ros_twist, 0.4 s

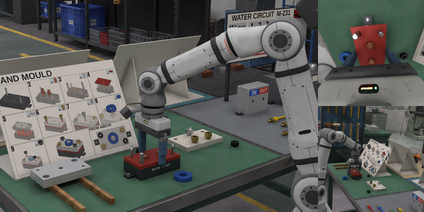R 466 214 46, 0 0 -100, 100 -6 0, 83. Base. Camera -574 1113 624, 71 -63 -30, -66 -75 1

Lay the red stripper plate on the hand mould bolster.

twist: {linear: {x: 0.000, y: 0.000, z: -0.003}, angular: {x: 0.00, y: 0.00, z: 0.00}}
gripper: {position: 0.098}
cmd_vel: {linear: {x: 0.000, y: 0.000}, angular: {z: 0.000}}
